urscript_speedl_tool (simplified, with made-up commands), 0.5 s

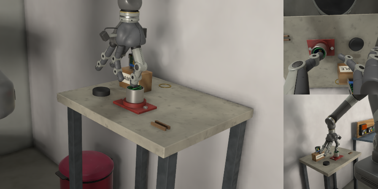R -32 304 1038, -1 100 0, -63 0 78, 46, tips 0 -36 176, 30 121 160, 0 33 178, -30 125 157. Base. Camera 1187, 1 33 95, 100 -4 0

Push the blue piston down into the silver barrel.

speedl(in_tool([0.002, -0.002, 0.012, 0.00, 0.00, 0.00]), a=5)
rq_move(178)
set_thumb([0.000, 0.000, 0.000])
set_index([0.000, -0.003, 0.003])
set_middle([0.000, 0.000, 0.000])
set_ring([0.000, 0.000, 0.000])
set_base([0.000, 0.000, 0.000])
